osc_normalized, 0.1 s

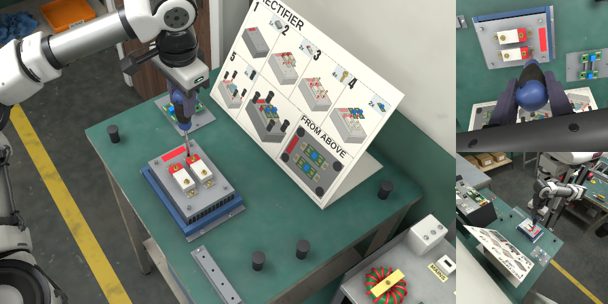R 581 312 238, -1 1 -100, -31 95 2, 33. Base. Camera 430 -288 906, 23 55 -80, 93 -38 0

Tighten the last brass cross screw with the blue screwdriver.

[0.002, -0.004, 0.001, -0.003, 0.002, 0.284, 0.56, 0.000, 0.000, 0.000]
